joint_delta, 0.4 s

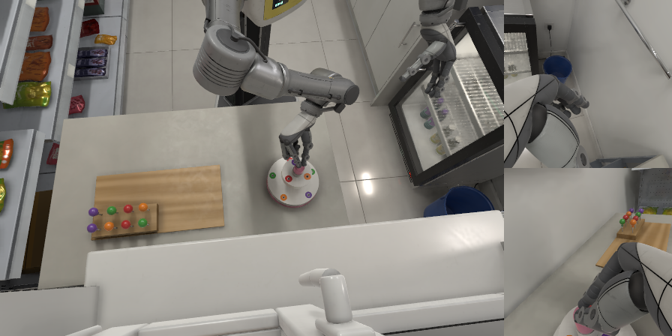R joints 98 61 -107 114 -119 102 16, 582 -345 173, 63 -22 -75, -32 -95 0, 0, tips 17 39 135, 18 54 135, 7 47 79, -11 44 70. L joints 84 43 -50 100 -117 90 -40, 650 -9 341, 30 -69 -65, -60 -67 44, 104, tips 9 10 133, 25 -112 135, 6 -113 135, -11 -113 131. Torso joints 712. Base. Camera 727 -667 950, -27 24 -93, 63 78 2

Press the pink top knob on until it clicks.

R496498499494501495494501t501506498i500499499m500500497r500500498 L501498500495500499497500 T499 B500500500
